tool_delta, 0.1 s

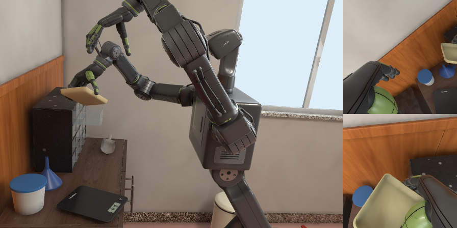R -329 304 1147, 5 80 -60, -93 25 26, 96, tips 15 -20 119, 21 112 121, 4 109 122, -12 109 120, -28 104 102. L -187 100 958, 0 100 0, 99 0 12, 96, tips 15 12 123, 21 -106 124, 4 -106 125, -13 -107 122, -28 -104 102. Camera 686, 3 29 96, 99 -10 0

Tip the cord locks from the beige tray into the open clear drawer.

R496501492505511504500t495516503i500483505m501493501r500489503 L500500500500500500500
